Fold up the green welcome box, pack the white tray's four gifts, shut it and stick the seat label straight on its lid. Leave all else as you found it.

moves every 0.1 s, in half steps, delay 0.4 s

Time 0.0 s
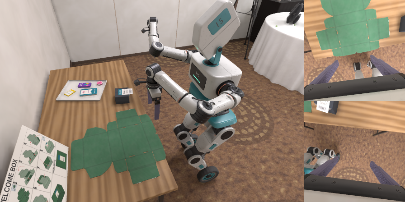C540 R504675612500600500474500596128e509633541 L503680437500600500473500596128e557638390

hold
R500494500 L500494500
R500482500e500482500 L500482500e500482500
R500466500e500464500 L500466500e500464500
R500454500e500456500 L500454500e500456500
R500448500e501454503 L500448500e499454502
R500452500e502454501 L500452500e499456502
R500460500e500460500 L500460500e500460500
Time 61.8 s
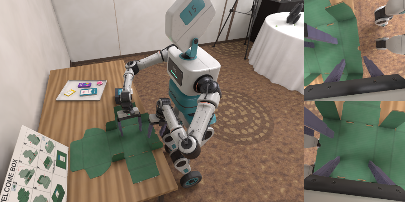C540 R467735441507598480406500467115e467663529 L505731431480598494592521532074e543668365

L470486466503500484460
L455486445505500480460
L445488429505500480460
L441494419502500486460
L443502415500500491460e507478490
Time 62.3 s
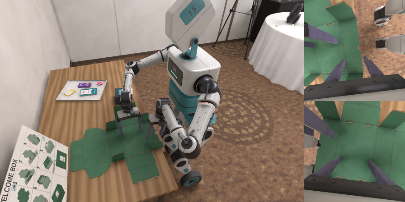C540 R467735441507598480406500467115e467663529 L504730430483598494593518532074e543667364

L457504410499500493466e512480488
L472504407e522484486
R498502504512500503500 L494504402498500499500
R499504506523500509500 L515502399
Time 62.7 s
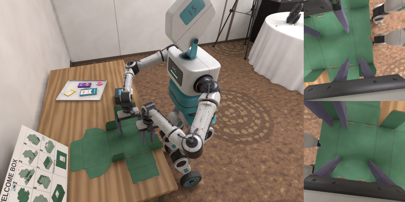C540 R467735441507598480406500467115e467663529 L493728415497600497595504532034e545660361

R500506504528500511500 L524502399
R497506505526500510500 L526502399
R497508505517500506500 L528504400
R497512501 L526506404
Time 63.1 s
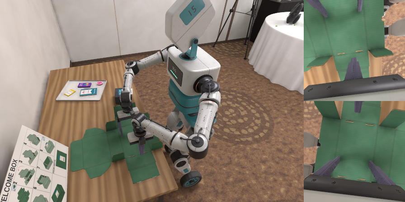C540 R467736441506598484406501467115e467662527 L487729395501600497595500532000e550657357

R499516502 L521526419
R500516500 L514544438
R502522501 L508542466
R502528501 L502528492
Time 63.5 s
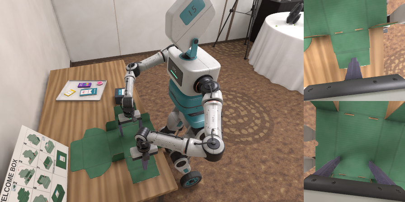C540 R467737442500600501406500467115e469660516 L492729372501600497595500532000e564653353

R502530501 L497518501
L497514501
L494510508
L491508518
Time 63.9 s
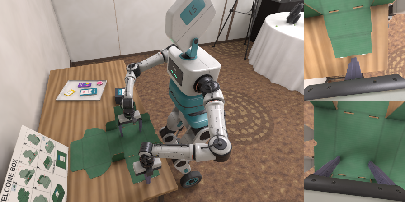C540 R466738442500600501405500467115e470660516 L496736358501600497595500532000e568654352

L490508526e486500502
L490508526
L492506521503500499500
hold
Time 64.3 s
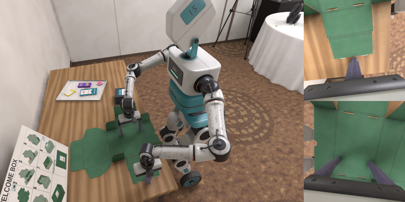C540 R466738442500600501405500467115e470661516 L496738359500600496595501533000e568655353

hold
L490502522
L490496522
L490492522
